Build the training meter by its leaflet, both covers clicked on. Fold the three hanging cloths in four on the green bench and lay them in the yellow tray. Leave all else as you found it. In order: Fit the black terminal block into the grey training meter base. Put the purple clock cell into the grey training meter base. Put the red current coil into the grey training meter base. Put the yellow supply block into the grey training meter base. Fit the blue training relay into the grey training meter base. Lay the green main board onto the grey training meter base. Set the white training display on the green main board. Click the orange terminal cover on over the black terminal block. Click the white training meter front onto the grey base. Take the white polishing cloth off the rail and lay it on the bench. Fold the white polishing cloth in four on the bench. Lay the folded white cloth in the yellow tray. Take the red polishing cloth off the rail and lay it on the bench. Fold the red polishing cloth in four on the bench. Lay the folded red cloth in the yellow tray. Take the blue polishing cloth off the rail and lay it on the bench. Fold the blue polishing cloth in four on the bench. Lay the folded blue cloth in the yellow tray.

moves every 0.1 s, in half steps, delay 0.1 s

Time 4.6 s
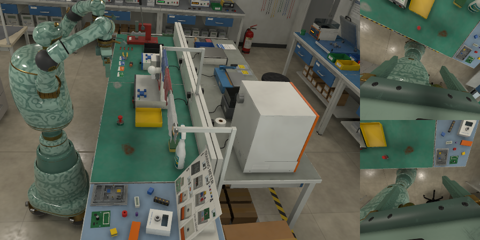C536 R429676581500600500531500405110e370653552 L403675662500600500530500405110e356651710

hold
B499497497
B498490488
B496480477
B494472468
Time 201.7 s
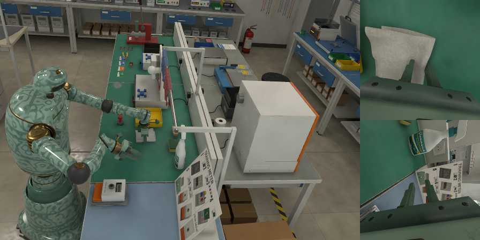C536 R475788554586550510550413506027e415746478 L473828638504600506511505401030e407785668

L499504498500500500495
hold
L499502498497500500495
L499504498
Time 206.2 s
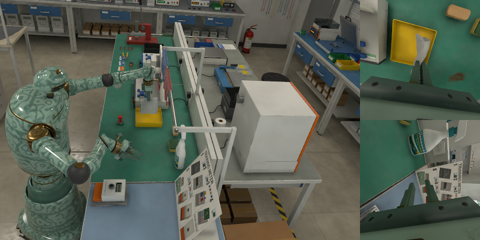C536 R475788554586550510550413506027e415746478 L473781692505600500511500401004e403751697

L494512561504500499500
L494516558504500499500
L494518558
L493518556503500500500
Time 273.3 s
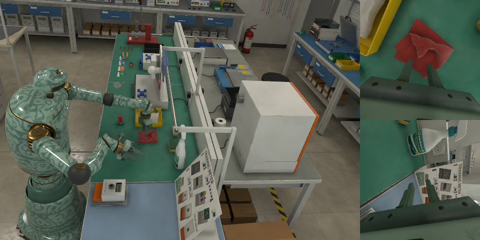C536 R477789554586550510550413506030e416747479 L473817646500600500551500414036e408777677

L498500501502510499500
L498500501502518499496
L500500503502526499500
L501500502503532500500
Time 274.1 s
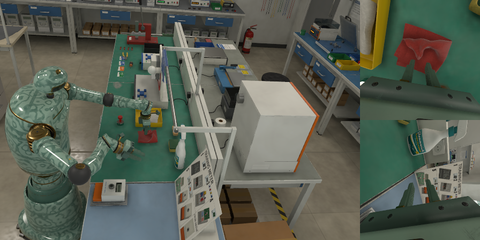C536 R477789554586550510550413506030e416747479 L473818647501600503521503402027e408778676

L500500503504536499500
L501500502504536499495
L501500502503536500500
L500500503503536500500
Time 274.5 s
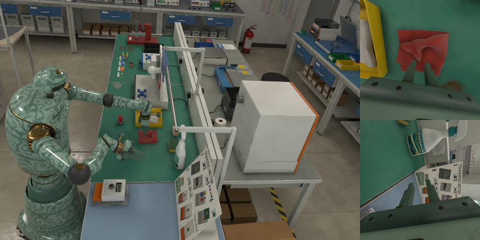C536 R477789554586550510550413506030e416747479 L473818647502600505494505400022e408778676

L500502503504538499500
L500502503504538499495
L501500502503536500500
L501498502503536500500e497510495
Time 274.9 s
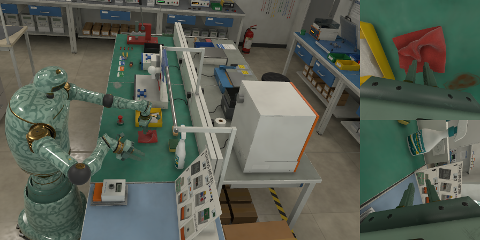C536 R477789554586550510550413506030e416747479 L473819648504600507467508406017e407779676

L501500502504536499500
L500500500504536499497
L500500503502528499500
L500500503500520500500
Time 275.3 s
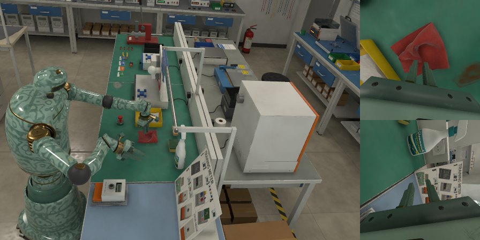C536 R477789554586550510550413506030e416747479 L474819648506599508441510420014e406781675

L498500501500510500500
hold
hold
hold
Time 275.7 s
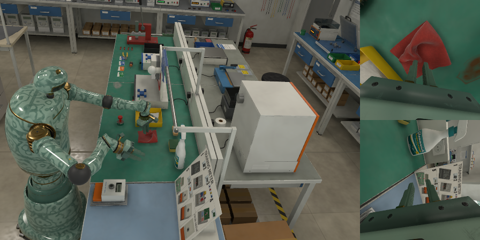C536 R477789554586550510550413506030e416747479 L474819648507599508436510424014e406781675

L500502500
L500508500
L499514498
L500516500
L500518500
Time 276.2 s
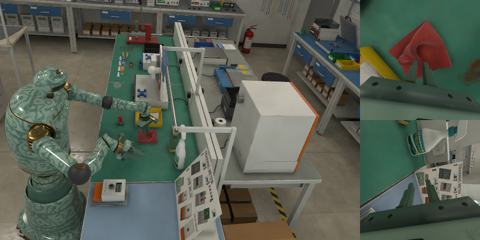C536 R477789554586550510550413506030e416747479 L474821648507599508436510423014e406782675

L498518501
L497514500
L499508498
hold
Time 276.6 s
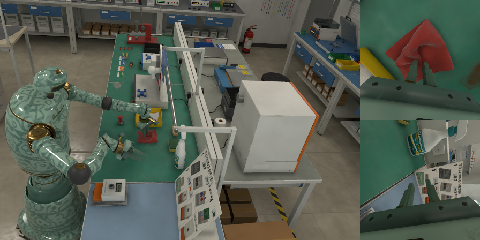C536 R477789554586550510550413506030e416747479 L474825648507599508437510423014e405784675

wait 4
L498500501
L498504501
L498506501
L500506500
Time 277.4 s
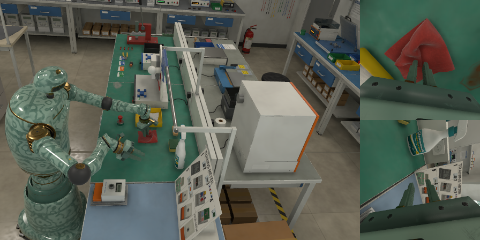C536 R477789554586550510550413506030e416747479 L474825648507599508437510423014e405784674

L500504500
L499504498
L497506500
L498506501
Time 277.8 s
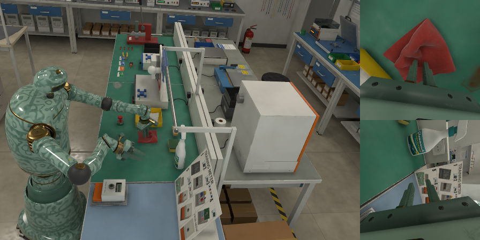C536 R477789554586550510550413506030e416747479 L474827648507599508437510423014e405785674

L498506501
L500498500
hold
hold
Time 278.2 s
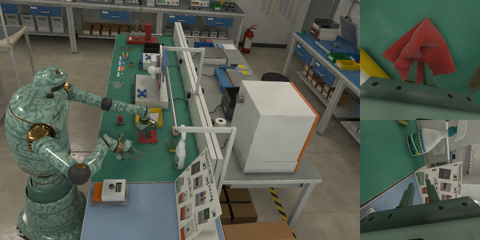C536 R477789554586550510550413506030e416747479 L474827648507599508436510423014e405785674

L497500500
hold
hold
hold
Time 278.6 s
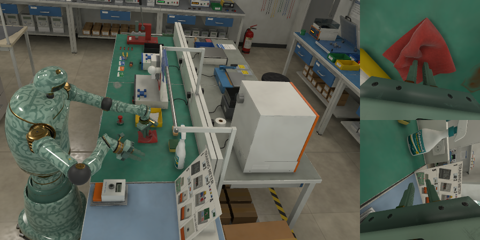C536 R477789554586550510550413506030e416747479 L474827648507599508437510423014e405785674

L500502500502500499506
L502502503
L503500505500500500507
L503500505
L503502505500500500506
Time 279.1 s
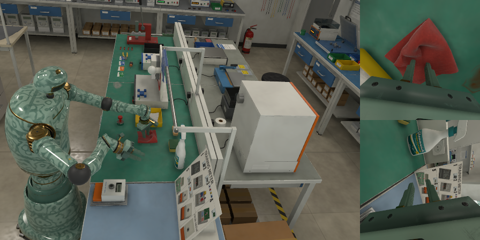C536 R477789554586550510550413506030e416747479 L474827649507599508437511423026e405785674

L505500507
L505500507500500500506
L505500507
L503500505500500500506
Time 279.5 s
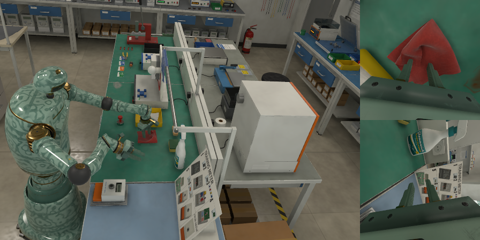C536 R477789554586550510550413506030e416747479 L475827650507599508436510424038e405784674

L505500507
L505500507502500499506
L505500507
L505500507502500499506
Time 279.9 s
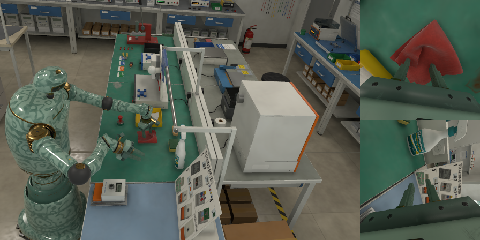C536 R477789554586550510550413506030e416747479 L476827651507599508436510424050e406783674

L505500507
L505500507500500500506
L505500507
L503500505500500500506
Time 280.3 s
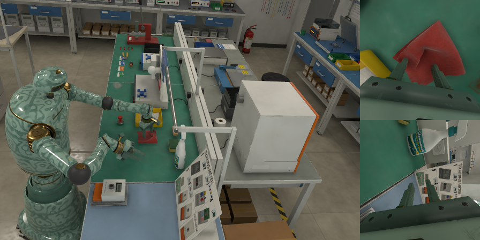C536 R477789554586550510550413506030e416747479 L477826652507599508436511424062e406783674

L503500505
L503500505500500497506
L505500507
L505500507500500500506
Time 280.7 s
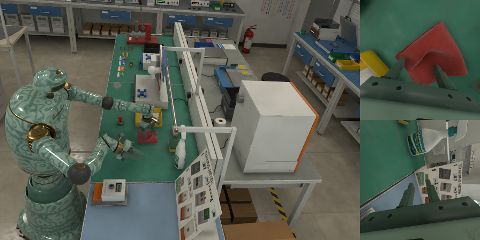C536 R477789554586550510550413506030e416747479 L478826653507599508436510424074e406782674

L505500507
L505500507502500499506
L505500507
L505500507502500499506
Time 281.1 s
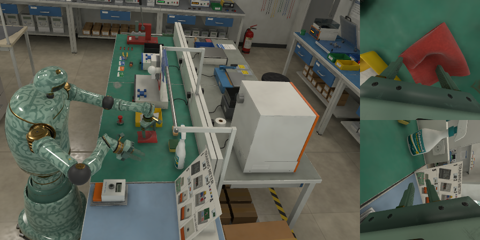C536 R477789554586550510550413506030e416747479 L479826654506599508436510423086e407781673

L505500507
L503500505
L502500503
hold
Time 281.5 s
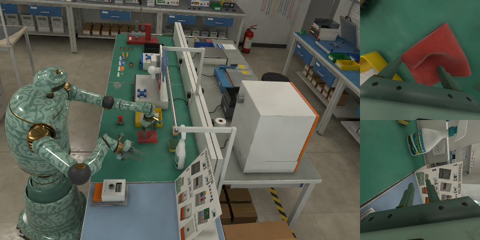C536 R477789554586550510550413506030e416747479 L480826655506599508436510424092e407781673

hold
L500490500502500499497
L500480503502500499495
L500474500
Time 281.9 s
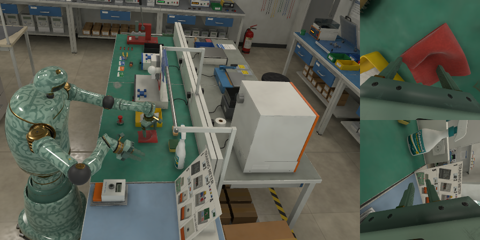C536 R477789554586550510550413506030e416747479 L480825656507599509436511424087e408781673

L500476500500502500487
L500482500498514501500
L501490504498526501486
L499494506500530500500
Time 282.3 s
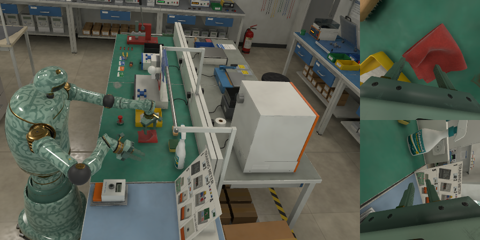C536 R477789554586550510550413506030e416747479 L480821656507599508431510428061e408779674

L499496506500532500486
L501496504500532500500
L501496504498532501486
L498494504500532503500
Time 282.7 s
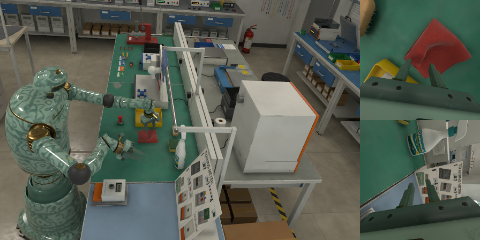C536 R477789554586550510550413506030e416747479 L480820657508600505415510448032e407779676

L498494504501532502486
L501494504500532500500
L501498504500530500500
L500506503500520500500
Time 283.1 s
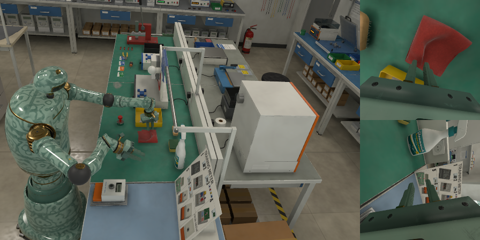C536 R477789554586550510550413506030e416747479 L481819658509600503405509469018e407778677

L498514501
L498518501
L498518501
L499518498
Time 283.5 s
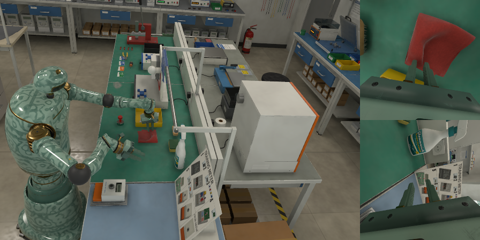C536 R477789554586550510550413506030e416747479 L480822658509600503404509472018e407780677

L499518498
hold
hold
hold
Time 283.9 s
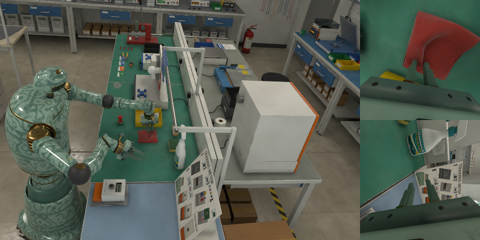C536 R477789554586550510550413506030e416747479 L480825658509600503404509472018e406781676

L498500501
L500502500
L500504500
L499504498
L497506500
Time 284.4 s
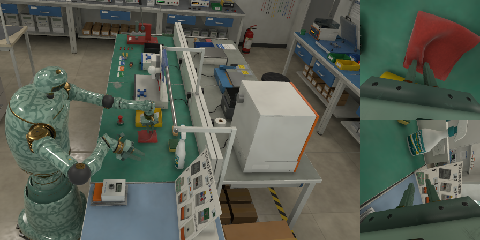C536 R477789554586550510550413506030e416747479 L481826658509600503404509472018e406781676

L498506501
L500506500
L500506500
L498506501
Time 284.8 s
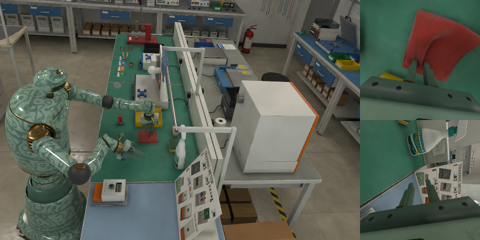C536 R477788554586550510550413506030e416747479 L480827658509600503404509472018e406782676

L500498500
hold
hold
L497500500
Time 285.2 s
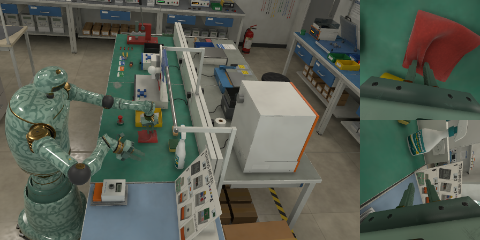C536 R477789554586550510550413506030e416747479 L481827658509600503404509472018e406781676

hold
hold
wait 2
L500502500498500501507
L504502502
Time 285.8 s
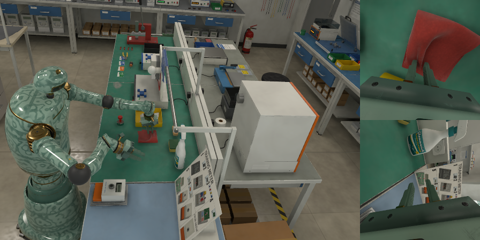C536 R477789554586550510550413506030e416747479 L480827658509600503404509472018e406782676

L505500504500500500508
L507500503
L507502503500500500507
L507500503
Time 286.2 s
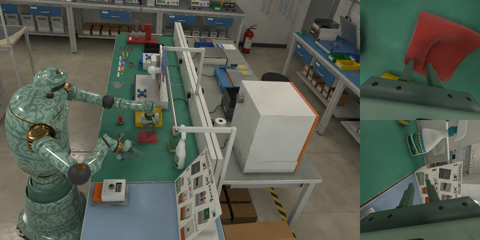C536 R477789554586550510550413506030e416747479 L481827658508600503404509472032e407781675

L508500504502500499507
L510500503
L508500501500500500507
L508500501
